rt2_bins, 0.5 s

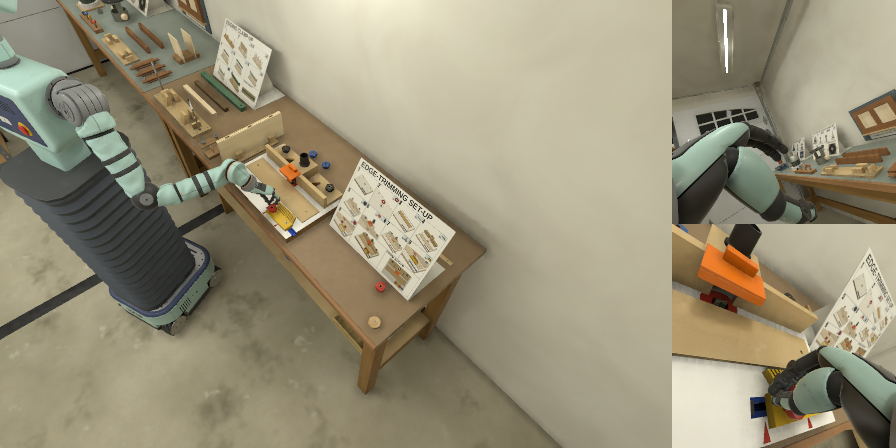R 251 -623 65, 0 0 -100, 42 -91 0, 0, tips 11 41 103, 21 44 104, 7 60 105. L 254 619 251, 78 14 -61, -46 -54 -71, 60, tips 12 -3 104, 18 -76 105, 4 -76 105. Base. Camera -479 -1295 1182, 54 28 -80, 46 -89 0

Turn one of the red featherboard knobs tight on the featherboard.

0 127 127 128 128 128 128 70 129 115 127 127 140 128 127 137 128 127 127 129 128 128 128 63 128 128 128 128 128 128 128 128 128 128 128 128
